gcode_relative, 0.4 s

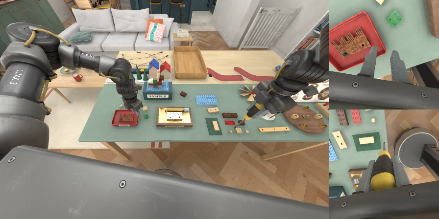R 432 -299 296, 0 0 -100, -96 -29 0, 29. L 466 251 110, 0 0 -100, -46 -89 0, 26. Base. Head 10 54. Camera 122 14 667, 57 10 -81, 17 -98 0

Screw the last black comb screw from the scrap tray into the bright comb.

T1 G91 G1 X0.0 Y0.3 Z0.1 A0.0 B0.0 C0.0 S0.0
T2 G91 G1 X-12.3 Y84.8 Z-5.5 A-0.1 B0.3 C40.1 S25.6
